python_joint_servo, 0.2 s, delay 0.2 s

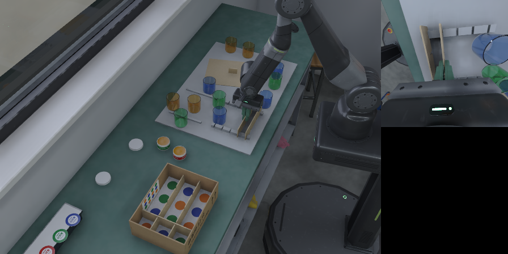R joints -8 48 110 -1 22 -71, 444 -15 866, 0 0 -100, 98 -18 0, 2. Torso joints 535. Base. Camera 310 1194 2066, 20 -66 -72, -96 -28 -1
arm.servo_j([-0.132, 0.835, 1.915, -0.009, 0.389, -1.246])
arm.gripper.move(0.002)
torso.move(0.535)
base.move(0.000, 0.000, 0.000)

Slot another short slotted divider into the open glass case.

arm.servo_j([-0.133, 0.793, 1.918, -0.008, 0.427, -1.246])
arm.gripper.move(0.000)
